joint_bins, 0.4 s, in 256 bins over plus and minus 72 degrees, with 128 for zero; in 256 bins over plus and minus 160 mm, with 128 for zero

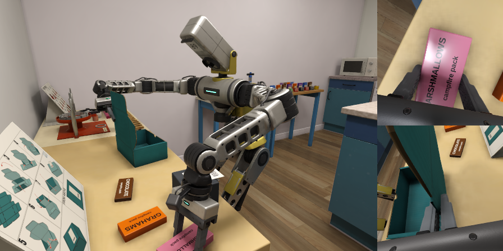R joints 88 49 -83 68 138 -81 -75, 525 -193 172, -6 79 -61, 100 6 -2, 5. L joints 99 54 -121 61 -77 60 -166, 561 465 14, 22 4 -97, 16 -99 0, 61. Torso joints 305. Base. Camera 783 815 432, -53 -80 -29, -83 56 -2

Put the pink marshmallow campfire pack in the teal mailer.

128 128 128 128 128 128 128 0 146 130 129 133 127 146 130 138 129 128 128 128
